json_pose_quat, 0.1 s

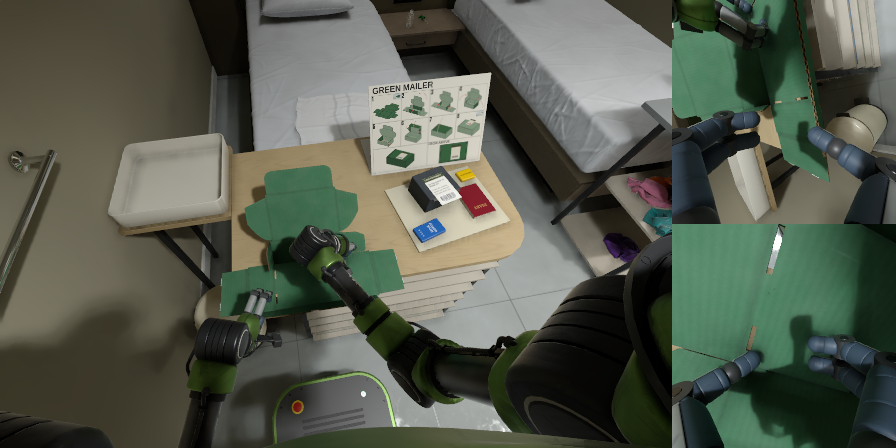R 481 -72 3, 5 0 -100, -42 91 -2, 46, tips 0 -32 129, 12 31 130, -12 31 131. L 360 128 88, 71 -28 -65, -58 31 -76, 47, tips 0 33 130, 12 -31 131, -12 -31 131. Base. Head -10 58. Camera 96 -10 864, 52 -9 -85, -17 -98 0
{"right": {"position": [0.481, -0.072, 0.003], "rotation": [0.025, -0.214, 0.977, -0.003], "gripper": 0.046, "thumb": [0.000, -0.032, 0.129], "index": [0.012, 0.031, 0.130], "middle": [-0.012, 0.031, 0.131]}, "left": {"position": [0.360, 0.128, 0.088], "rotation": [0.248, -0.483, 0.770, -0.335], "gripper": 0.047, "thumb": [0.000, 0.033, 0.130], "index": [0.012, -0.031, 0.131], "middle": [-0.012, -0.031, 0.131]}, "base": [0.000, 0.000, 0.000], "head": [-0.175, 1.014]}

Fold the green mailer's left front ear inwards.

{"right": {"position": [0.478, -0.074, -0.009], "rotation": [0.025, -0.217, 0.976, -0.005], "gripper": 0.053, "thumb": [0.000, -0.034, 0.131], "index": [0.012, 0.040, 0.136], "middle": [-0.012, 0.032, 0.131]}, "left": {"position": [0.363, 0.162, 0.062], "rotation": [0.199, -0.311, 0.874, -0.317], "gripper": 0.046, "thumb": [0.000, 0.032, 0.130], "index": [0.012, -0.031, 0.130], "middle": [-0.012, -0.031, 0.130]}, "head": [-0.173, 1.014]}
